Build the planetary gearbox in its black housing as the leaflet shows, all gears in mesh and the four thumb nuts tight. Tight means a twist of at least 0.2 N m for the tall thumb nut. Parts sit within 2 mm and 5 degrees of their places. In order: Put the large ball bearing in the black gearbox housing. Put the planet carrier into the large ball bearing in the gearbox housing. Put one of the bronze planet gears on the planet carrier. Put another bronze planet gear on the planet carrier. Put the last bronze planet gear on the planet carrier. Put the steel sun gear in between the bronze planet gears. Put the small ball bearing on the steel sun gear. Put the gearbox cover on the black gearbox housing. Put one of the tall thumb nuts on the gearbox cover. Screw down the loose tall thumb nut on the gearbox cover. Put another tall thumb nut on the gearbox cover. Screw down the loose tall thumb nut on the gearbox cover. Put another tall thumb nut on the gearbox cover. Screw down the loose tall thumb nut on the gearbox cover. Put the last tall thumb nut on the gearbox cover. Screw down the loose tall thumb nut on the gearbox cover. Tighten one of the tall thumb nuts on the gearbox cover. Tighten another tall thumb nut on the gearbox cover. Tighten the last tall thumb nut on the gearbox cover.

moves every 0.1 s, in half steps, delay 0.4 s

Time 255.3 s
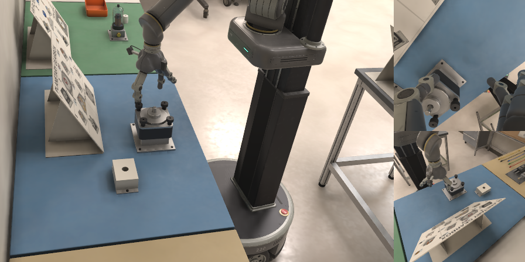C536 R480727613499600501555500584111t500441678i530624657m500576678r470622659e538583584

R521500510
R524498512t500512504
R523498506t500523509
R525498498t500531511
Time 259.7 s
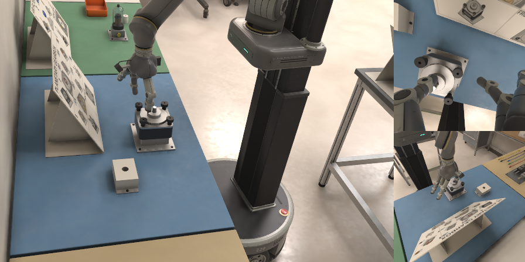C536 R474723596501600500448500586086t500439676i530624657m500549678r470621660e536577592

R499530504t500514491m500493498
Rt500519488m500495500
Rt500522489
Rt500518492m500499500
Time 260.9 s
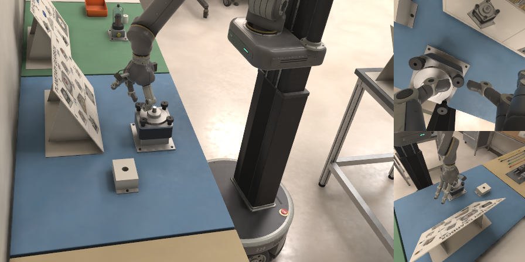C536 R473729595500600500439500580032t500470658i530624657m500526660r470621660e531580592

R500500498500506502500t500503500m500495500
R500500500500506500500t500504500m500495500
R502500500500508500500t500504499m500500499
R502502500500508500500t500502498m500495497r500499501
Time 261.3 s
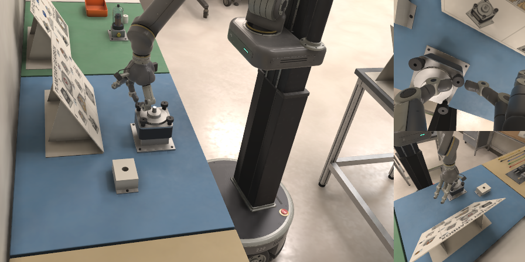C536 R473729595500600500442500581022t500474658i530624657m500520660r470624658e532580592

R502502500500512500500t500508495i500497502m500485492r500495505
R500500500500520500500t500513492i500494505m500476486r500493506
R500500500500526500500t500515491i500491508m500474484r500493506
R500500500500530500500t500516491i500493506m500473484r500490507
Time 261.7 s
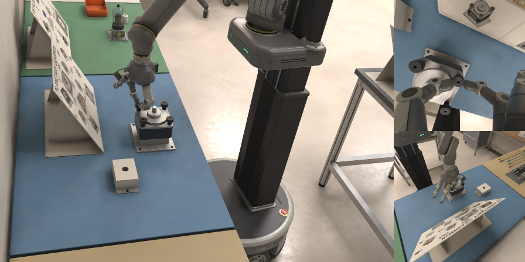C536 R473729595499600500446500584018t500476659i530624658m500518661r470625657e532580591

R500500500500530500500i500494504r500493505
R500502500500530500500i500495504r500495504e512512480
R502502500500530500500m500473483
R500502500502524500500
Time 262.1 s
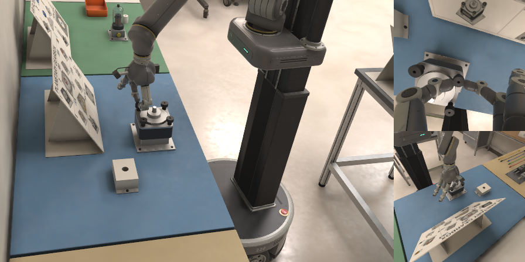C536 R473729595500600500458500591018t500477658i530616665m500518661r470617664e533581590

R500502500500516500500
R500502500500512500500t500517490i500499501r500499500
R500502500500512500500
R500502500500512500500r500498501
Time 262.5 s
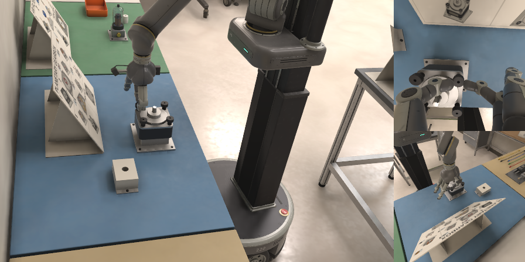C536 R473729595500600500481500598018t500476659i530608670m500518661r470608670e536583586

R500502500500512500500r500494503
R502502500500520500500
R502502500500528500500
R500502500502530500500r500495503
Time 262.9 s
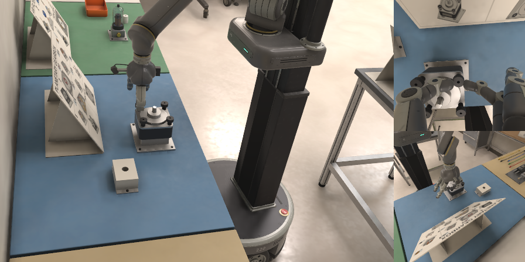C536 R473729595500600500488500599018t500476659i530608670m500518661r470607670e536584585

R500502500500530500500r500495503
R500502500500532500500
R500502500500532500500
R500502500500532500500
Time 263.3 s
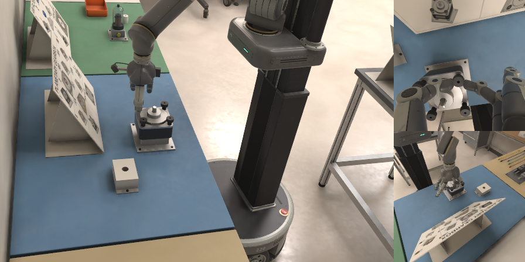C536 R473729595500600500502500600018t500476659i530606672m500518661r470602673e537585584

R500502500500530500500
R500502500500532500500
R500502500500532500500
R502502500500520500500
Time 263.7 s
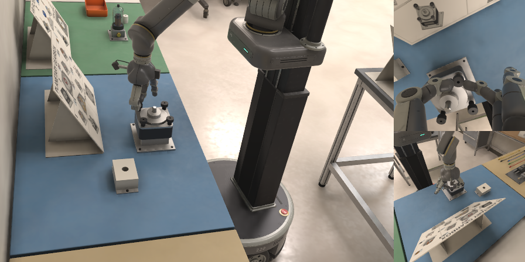C536 R473729595500600500524500597018t500477659i530606672m500518661r470597676e539587581

hold
hold
R500502500502506500500t500509495m500486493
R500502500502508500500t500500499i500501500m500499500
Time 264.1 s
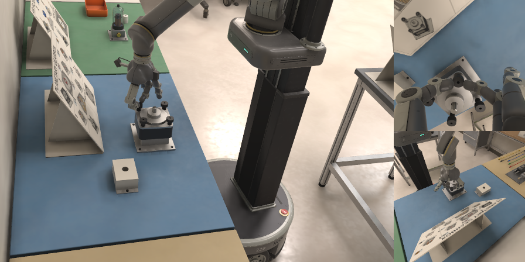C536 R473729595500600500546500589018t500476659i530606672m500518661r470597676e541589578

R500502500500508500500t500498500m500501500
R500502500500500498500t500497500m500503500
R500502502500458498500t500495500i500501500m500505500
R500500502500412500500t500494500i500505497m500509500r500508496
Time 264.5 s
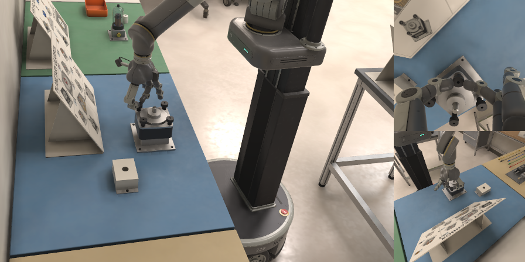C536 R473729595499600500548500588018t500476659i530606672m500518661r470597676e541589578

R498498502500396500500t500497499i500511492m500506499r500515491
R498498500500398500500t500499499i500512491r500520487
R498500498500402500500t500501499i500508494r500517488
R500500500500408500500t500501500i500505496r500513490
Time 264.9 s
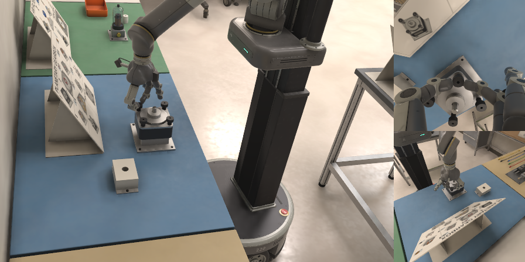C536 R473729595500600501529499596025t500473659i530608671m500521661r470597676e538586581

R500498502500444500500i500505495r500508493
R500498500i500505496r500505495
R500500498500498498500r500503497
Ri500503497
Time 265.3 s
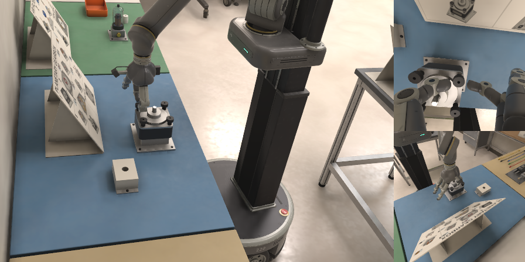C536 R473729595500600501462499592031t500471658i530617664m500526660r470615665e534582588

Ri500505496
Ri500505496
Ri500505496
R500500500500502500500t500505500i500504496m500495500r500501500
